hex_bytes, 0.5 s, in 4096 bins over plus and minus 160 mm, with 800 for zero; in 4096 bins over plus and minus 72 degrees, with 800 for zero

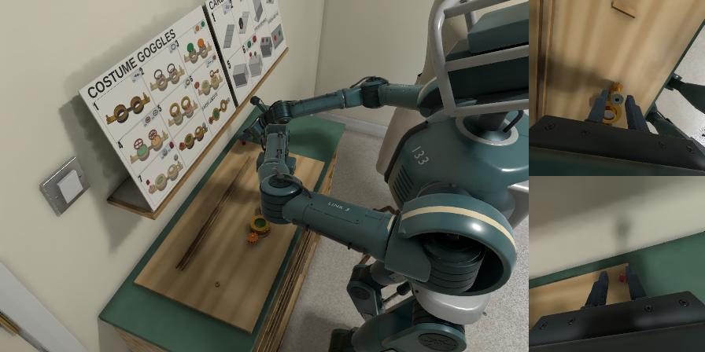R -75 848 1050, -64 70 31, 44 0 90, 31. L 36 834 771, 1 100 0, 97 -1 -26, 31. Base. Camera 911, 0 71 70, 100 0 0

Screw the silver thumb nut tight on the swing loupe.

800800800800800800B828007FD80C800800800D38800800800
